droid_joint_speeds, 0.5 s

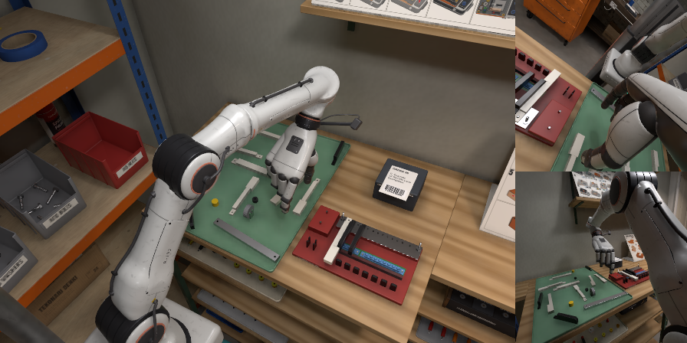R joints 15 33 70 -63 148 110, 548 -152 990, 3 5 -100, -99 11 -2, 66, tips 21 7 177, 21 126 178, 9 62 105, -14 58 93, -30 55 85. Torso joints 443. Base. Camera -86 -450 1801, 58 38 -71, 47 -88 -9

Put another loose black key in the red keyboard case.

[-0.31, 0.05, -0.06, 0.25, 0.12, 0.25, 0.52, 0.000, 0.000, 0.000, 0.000, 0.000, 0.000, 0.000, 0.000, 0.000, 0.000, 0.000, 0.000, 0.000, 0.000, 0.000, 0.000, 0.000, 0.000, 0.000]
